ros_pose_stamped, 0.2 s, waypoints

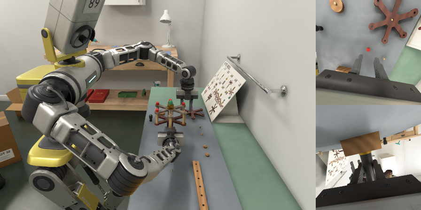R 411 116 844, 0 99 -14, -100 0 0, 29. L 500 272 873, 0 1 -100, 100 0 0, 33. Base. Camera 383 -717 1386, -3 90 -44, 100 4 0
right_pose: {position: {x: 0.4114, y: 0.1158, z: 0.8441}, orientation: {x: -0.535, y: 0.535, z: 0.463, w: 0.462}}
right_gripper: {position: 0.0288}
left_pose: {position: {x: 0.5004, y: 0.2716, z: 0.8735}, orientation: {x: -0.707, y: -0.707, z: -0.003, w: 0.001}}
left_gripper: {position: 0.0329}
base: {forward: 0.0000, left: 0.0000, turn_left: 0.000}

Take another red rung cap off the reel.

right_pose: {position: {x: 0.4114, y: 0.1158, z: 0.8441}, orientation: {x: -0.535, y: 0.534, z: 0.463, w: 0.462}}
right_gripper: {position: 0.0001}
left_pose: {position: {x: 0.4994, y: 0.2681, z: 0.9269}, orientation: {x: -0.707, y: -0.707, z: -0.001, w: 0.002}}
